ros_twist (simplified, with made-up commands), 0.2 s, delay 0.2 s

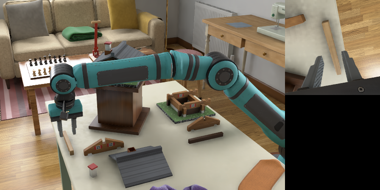R 1047 26 65, 3 -14 -99, 97 23 0, 36. Base. Camera 945 1125 713, -14 -89 -42, -99 16 0

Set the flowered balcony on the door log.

twist: {linear: {x: 0.008, y: -0.030, z: -0.099}, angular: {x: 0.00, y: 0.00, z: 0.00}}
gripper: {position: 0.036}
cmd_vel: {linear: {x: 0.000, y: 0.000}, angular: {z: 0.00}}
